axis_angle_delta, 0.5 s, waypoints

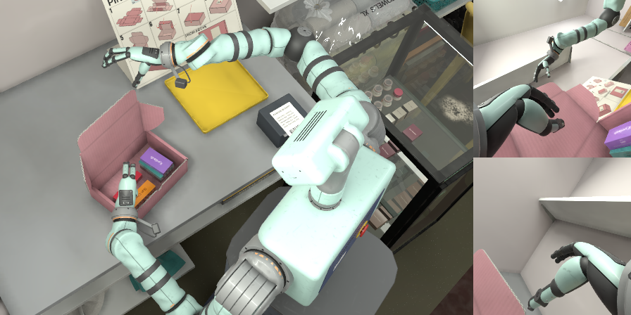R 604 -15 1196, 41 53 -74, 73 30 62, 77, tips 13 -5 105, 18 84 105, 3 84 105. L 483 108 1006, 57 -66 -49, -32 37 -87, 13, tips 13 -27 104, 18 -52 105, 4 -52 105. Base. Camera -76 549 2340, 24 -42 -87, -80 -60 7

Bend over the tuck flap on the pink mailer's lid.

right position: 3.9 8.3 -2.5; rotation: 0.38 -0.73 -0.57 1.4; gripper: 7.7; thumb: 0.0 0.0 0.0; index: 0.0 0.0 0.0; middle: 0.0 -0.1 0.0
left position: 3.8 -3.7 0.1; rotation: 0.79 0.04 0.61 0.2; gripper: 1.3; thumb: 0.0 0.0 0.0; index: 0.0 0.0 0.0; middle: 0.0 0.0 0.0
base: 0.0 0.0 0.0
